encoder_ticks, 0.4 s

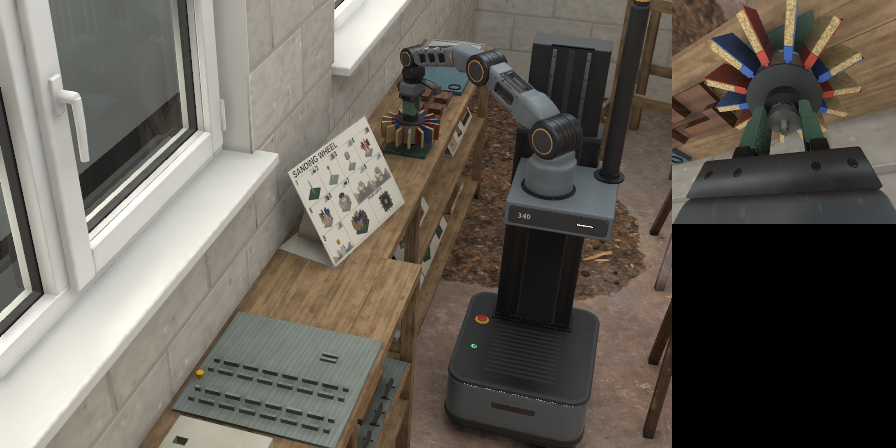R joints 126 62 46 0 72 -23, -304 -508 150, 0 0 -100, 98 -22 0, 36. Torso joints 489. Base. Camera 2450 126 1437, -81 -27 -53, -31 95 0
3477,2758,2566,2047,2868,1789,36,489,0,0,2048

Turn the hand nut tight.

3477,2762,2560,2051,2866,2361,1,489,0,0,2048
